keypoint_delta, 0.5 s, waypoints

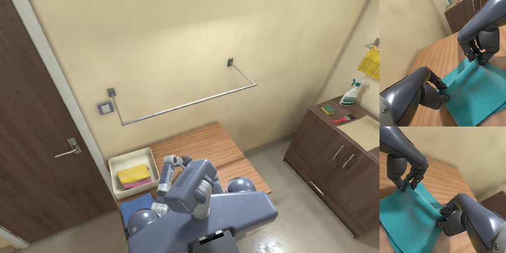R 109 1319 813, -10 99 8, 18 -6 98, 4, tips 15 32 124, 22 50 126, 3 50 125, -13 47 122, -28 49 109. L -8 1319 868, 12 99 -2, -64 6 -76, 4, tips 16 -31 125, 22 -50 125, 7 -51 126, -12 -47 122, -27 -87 110. Base. Camera 2159, 0 72 70, 100 0 0

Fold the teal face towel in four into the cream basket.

R499488499501500506499500497t505538481i496477488m502489495r500500500l500500500 L497488500504500503498500497t503461481i496522489m498513494r500499500l500499500 B500500500
